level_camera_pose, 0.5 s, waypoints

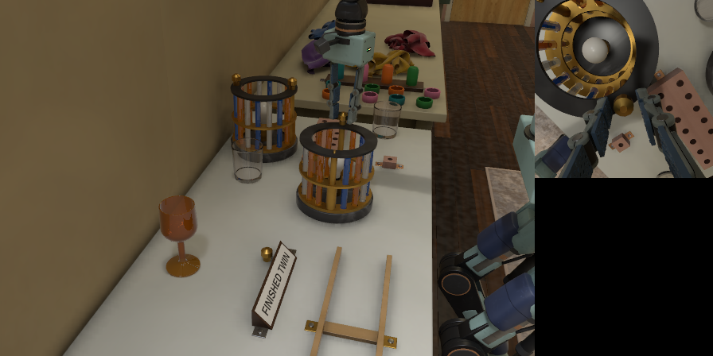R 174 466 1090, 0 100 0, -80 0 59, 34. Base. Camera 669, 0 51 86, 100 0 0
R543616523500600500420500559034 B500500500

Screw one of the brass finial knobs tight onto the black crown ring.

R543617522500600500400500501034
